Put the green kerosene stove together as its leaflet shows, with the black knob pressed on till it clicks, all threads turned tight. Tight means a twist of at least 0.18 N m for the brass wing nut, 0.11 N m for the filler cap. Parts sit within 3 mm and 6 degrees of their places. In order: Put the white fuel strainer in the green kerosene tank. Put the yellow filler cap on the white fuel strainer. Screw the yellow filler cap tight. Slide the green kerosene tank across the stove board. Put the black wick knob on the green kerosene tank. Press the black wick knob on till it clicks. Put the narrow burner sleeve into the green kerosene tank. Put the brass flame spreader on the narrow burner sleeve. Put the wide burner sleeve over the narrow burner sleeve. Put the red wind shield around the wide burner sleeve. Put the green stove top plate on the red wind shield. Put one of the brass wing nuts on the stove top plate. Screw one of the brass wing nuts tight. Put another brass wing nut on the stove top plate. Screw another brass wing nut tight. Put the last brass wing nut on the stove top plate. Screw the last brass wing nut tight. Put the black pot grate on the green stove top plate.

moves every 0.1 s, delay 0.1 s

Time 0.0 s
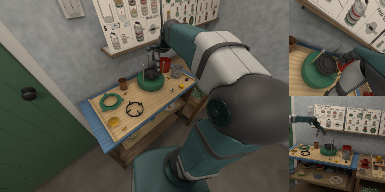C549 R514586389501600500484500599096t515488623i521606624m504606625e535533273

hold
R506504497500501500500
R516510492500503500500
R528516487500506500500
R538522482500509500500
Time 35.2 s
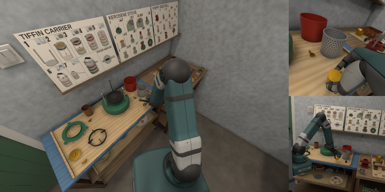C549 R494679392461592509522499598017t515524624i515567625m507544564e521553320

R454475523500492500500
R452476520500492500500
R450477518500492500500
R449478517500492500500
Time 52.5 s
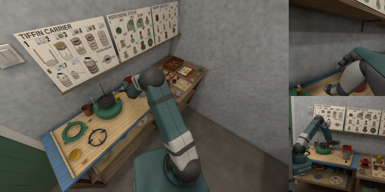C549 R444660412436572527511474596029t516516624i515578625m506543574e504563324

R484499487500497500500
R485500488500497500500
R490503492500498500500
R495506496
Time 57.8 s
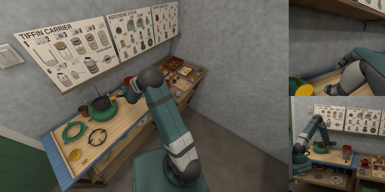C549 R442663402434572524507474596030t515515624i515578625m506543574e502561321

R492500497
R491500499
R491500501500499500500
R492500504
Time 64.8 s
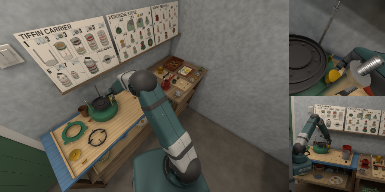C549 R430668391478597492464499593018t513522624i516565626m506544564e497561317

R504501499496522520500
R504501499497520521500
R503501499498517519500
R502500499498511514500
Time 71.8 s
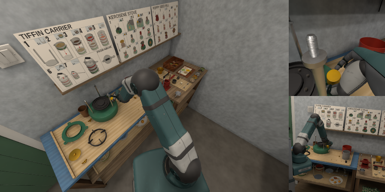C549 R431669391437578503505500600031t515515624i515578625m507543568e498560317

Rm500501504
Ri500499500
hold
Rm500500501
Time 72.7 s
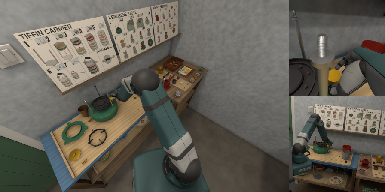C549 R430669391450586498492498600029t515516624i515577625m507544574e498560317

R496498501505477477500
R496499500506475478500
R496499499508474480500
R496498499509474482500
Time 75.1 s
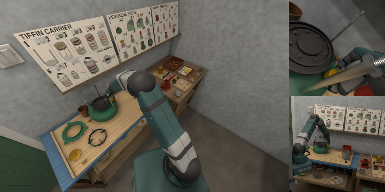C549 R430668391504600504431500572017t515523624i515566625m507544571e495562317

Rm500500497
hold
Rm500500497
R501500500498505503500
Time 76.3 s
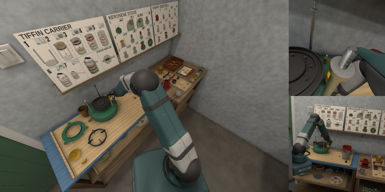C549 R430668391456589495487499599018t514523624i515567625m507545563e498560317

R504502499498517521500
R503501499499512516500
hold
hold
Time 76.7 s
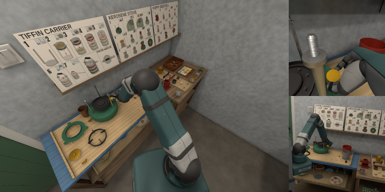C549 R431669391437577503505500600018t514523624i515567625m507545563e498560317

hold
Rt502509498i501492498
Rt500499500i500499500
Rt500498500i500502500
Rt500496500i500504500
Rt500493500i500509500m500499503
Rt501494500i500509500m500499507
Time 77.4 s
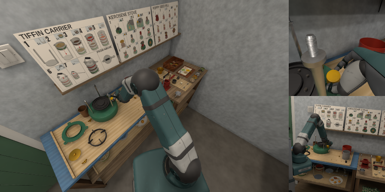C549 R431668391437577503505500600024t514519624i515572625m507544563e498560317

Rt501497500i500506500m500499509
Rt501500500i500502500
Rm499500505
hold
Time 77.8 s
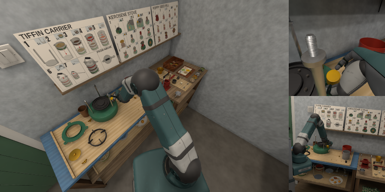C549 R431668391437577503505500600030t515516624i515577625m507543572e498560317

hold
R499499500501494492500m500500501
R497498501503487484500
R496497501504482478500
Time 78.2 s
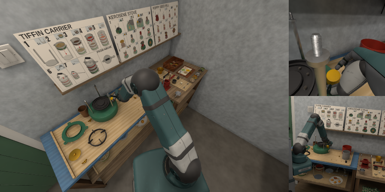C549 R431668391446584500496498600029t515516624i515578625m506543574e498560317

R496498501504479476500
R495498501504476476500
R495499501506475477500
R496499500508474480500
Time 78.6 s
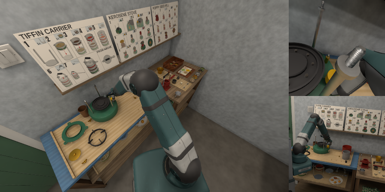C549 R430668391479598493462498592029t515516624i515578625m506543574e497561317

R497499499509474482500
R497499498508477485500
R498500498507482489500
R499500499504489494500
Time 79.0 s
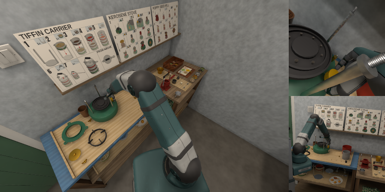C549 R430668391502600502433499575029t515516624i515578625m506543574e496562317

hold
hold
Rt500505500i500495500
hold
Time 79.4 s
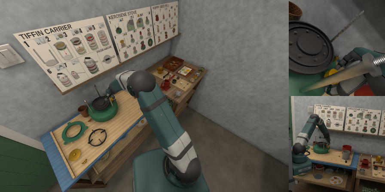C549 R430668391504600504431500572028t515517624i515577625m506543574e495562317

R500500500500500500500i500495500
Rt500504500i500495500
Ri500495500
Rt500503500i500495500
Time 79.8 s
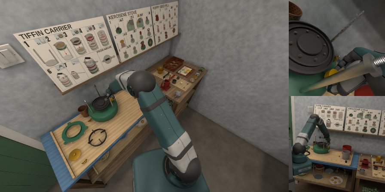C549 R430668391504600504431500572020t515521624i515570625m506543574e495562317

Rt500498500i500495500
Rt501500500i500499500
Rt501507499i501494499m500500499
Rt501514497i502487496m500500497
Rt501518496i502483495
Rm500500497
Ri502484495m500500497
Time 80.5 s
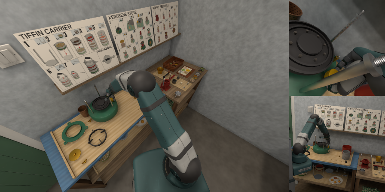C549 R430668391504600504431500572017t515523624i515567625m506543571e495562317

Rt502517496m500500497
Rm500500497
R500499500499502501500m500500497
R501499500496510506500
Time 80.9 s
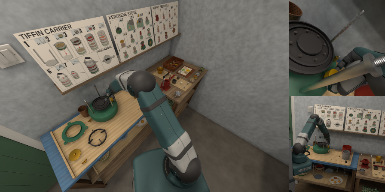C549 R430668391503600503432500573017t515523624i515567625m506543567e495562317

R502499501493518511500m500500497
R503499501491524515500
R503499501491526517500
R504500501492525519500m500501498
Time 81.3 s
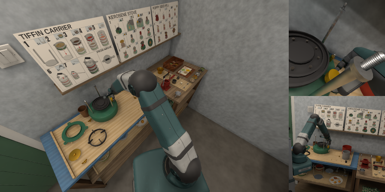C549 R430668391483598493458499591017t513523624i515567625m506543564e497561317

R504500500494524520500
R504500500495523522500
R504501499497522523500
R504501499498519522500
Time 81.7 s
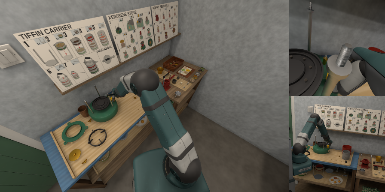C549 R430669391452588497490499600017t513523624i515567625m506544563e498560317

R504501499498515519500
R502501499499509512500
R501500500t505517496m500501500
Rt505514497i502486496
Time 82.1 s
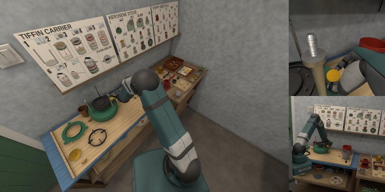C549 R431669391437577503505500600018t514523624i515567625m506545563e498561317

Rt505515497
Rt503511498i501489498
Rt500504499i500496499
Rt499499500i500501500
Rt500497500i501503500
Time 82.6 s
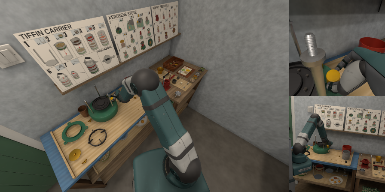C549 R431669391437577503505500600020t514522624i515568625m506545563e498560318

Rt500495500i500505500
Rt501493500i500509500m500499505
Rt501496500i500507500m500498507
Rm500498507
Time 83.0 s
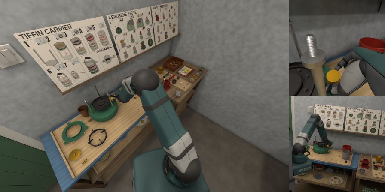C549 R431668391437577503505500600029t514516624i515576625m506544567e498560318

Rm500500506
Rm500500504
Rm500500503
Rm500500502
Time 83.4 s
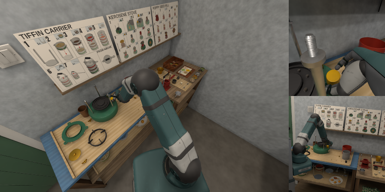C549 R431669391437577503505500600030t515516624i515577625m506543574e498560318

hold
R500500500500499499500
R499499500502493491500
R497498501503487483500
R496497501503481478500
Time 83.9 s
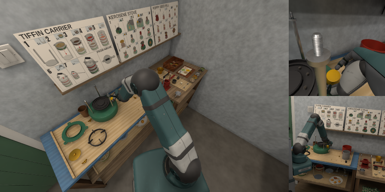C549 R431669391447585499495498600030t515516624i515577625m506544574e498560317

R496498501504478476500
R496498501505475476500
R496499500506474477500
R495499500509473479500
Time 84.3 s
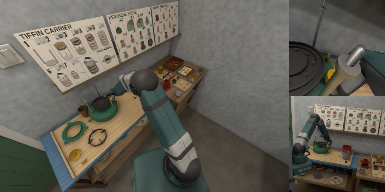C549 R430669391480598494460498592030t515516624i515577625m506544574e497561317

R496499499510472481500
R497499498509476485500
R498499498508481489500
R499500499505489493500
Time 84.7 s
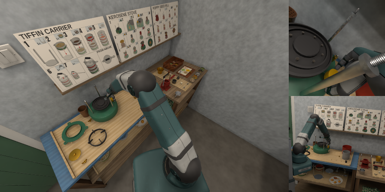C549 R430668391503600504431499572030t515516624i515577625m506544574e495562317

hold
hold
hold
R500500500500500500500t500505500i500495500
hold
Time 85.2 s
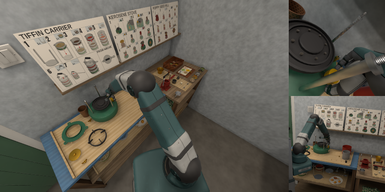C549 R430668391506600506428500570028t515516624i515576625m506544574e495562317

Ri500495500
Rt500504500i500495500
Rt500504500
Ri500495500
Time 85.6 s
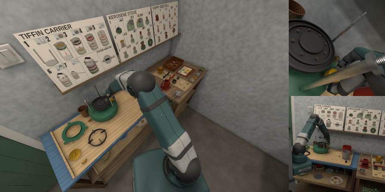C549 R430668391506600506428500570020t515521624i515570625m506544574e495562317

Rt500499500i500495500
Rt501500500i500499500
Rt501506499i501495499m500500499
R500500499t501513498i501490498m500500497
Rt501517496i502486496
Ri502486496m500500497
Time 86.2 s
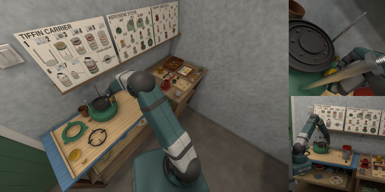C549 R430668391506600506428500570018t515523624i515568626m506544572e495562317

Rt502517496i502484495m500500497
Rt502518496i502483495m500500497
Rm500500497
R500500500499502501500m500500497
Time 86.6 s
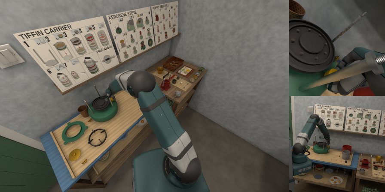C549 R430668391506600506428500570017t514524624i515567625m507544569e495562317

R500500501496509505500m500500497
R501500501493516510500
R502500501491521513500m500500497
R502500501491524515500
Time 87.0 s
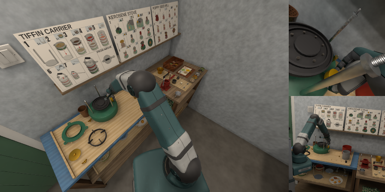C549 R430668391497600499440499580017t513524624i515567625m507544566e496562317

R502500501492524516500
R503501501493523517500t506518496m500501499
R504501500494523519500
R504501499496522521500
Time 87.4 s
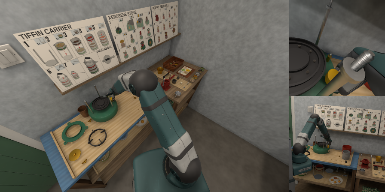C549 R430669391472596492471499596017t513524624i515567625m507544563e497560317

R503502499498520522500
R503502499498518522500
R503502499498516521500
R503502499499513518500
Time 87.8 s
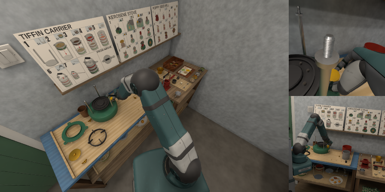C549 R430669391443582500499499600017t514524624i515567625m507545563e498560317

R501501499500507511500
R500500500
R500500500500501501500
hold
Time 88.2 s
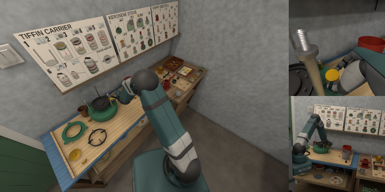C549 R431669391433574505508500600017t514524624i515567625m507545563e498561318

hold
Rt503513497i502487497
Rt501504499i501496499
Rt500499500i500501500
Rt500497500i500503500
Rt500495500i500505500
Rt501492500i500509500m500499505
Rt501494500i500507500m500498507
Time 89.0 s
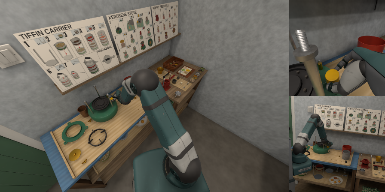C549 R431669391432573506508500600023t514520624i515572625m507545563e498561318

Rt501497500m500498508
Rm500500506
Rt500501500m500501504
hold
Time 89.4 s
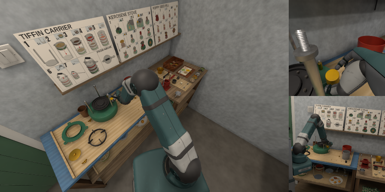C549 R431669391432573506508500600030t515515624i515577625m507543572e498561318

hold
R498499501501495493500m500500501
R496498501502489485500
R495497502503484479500
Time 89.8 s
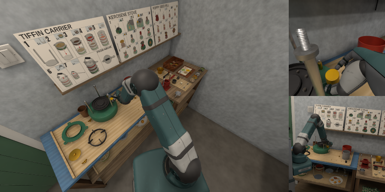C549 R430669391437578503503499600029t515516624i515578625m507544574e498561318

R495497502503481477500
R495498501503480477500
R496499501504479478500
R496499500505477480500
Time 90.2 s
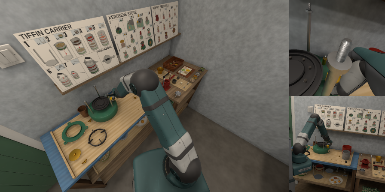C549 R429669391466594494475497597029t515516624i515578625m507543574e497561317

R496498500507476481500
R496499499508476483500
R497499499509476484500
R497500499508479487500
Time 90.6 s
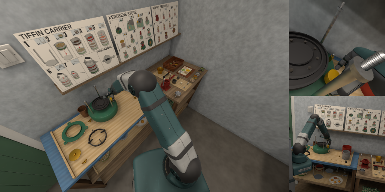C549 R429669391494600498443498582029t515516624i515578625m507543574e495562317

R498500498506484491500
R499500499504491495500
hold
hold
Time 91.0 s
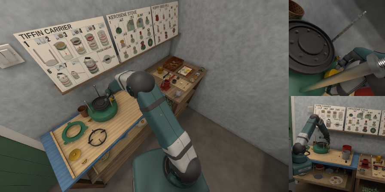C549 R429669391506600506428500569029t515516624i515578625m507543574e495563317

hold
Rt500505500i500495500
hold
Rt500505500i500495500
Rt500504500i500495500
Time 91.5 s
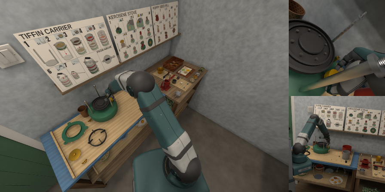C549 R429669391505600506428500569024t515520624i515573625m507543574e495563317

Rt500499500i500495500
Ri500495500
Ri500495500
Ri500495500
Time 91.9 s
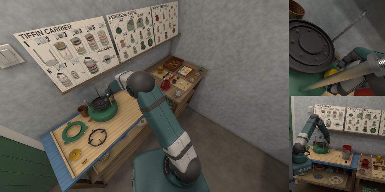C549 R429669391505600506428500569021t515519624i515568626m507543574e495563317

Rt500501500i500499500
R500500499t501508499i501494498m500500499
Rt501511498i501490497m500500497
Rt501508499i501492498
Rt501508499i501491498m500500497
Rm500500497
Rm500500497
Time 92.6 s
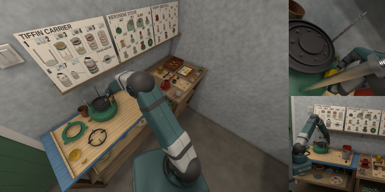C549 R429669391505600506428500569019t515521624i515566625m507544570e495563317

Rt501509499i502490498m500500497
Rm500500497
R501500500498505503500t501510498m500500497
R501500501494513507500t501511498i501488497m500500497
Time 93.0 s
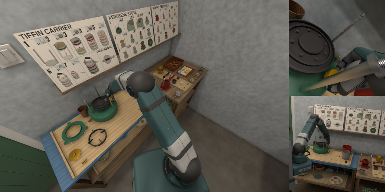C549 R429669391504600505430499571019t515521624i516566626m507544566e495563317

R502500501491520511500t501513497i501486496m500500497
R503500501491523514500t502513497
R504500501492524516500t503514497i502485495m500501498
R504500500492523517500t504516497i503483495
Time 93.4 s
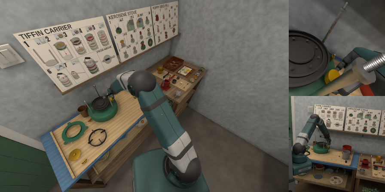C549 R429669391484599494456499590018t513522624i515566625m507544563e496562317

R504501500493522518500
R504501500495521519500
R504501499497520521500t504516496
R504502499498519522500
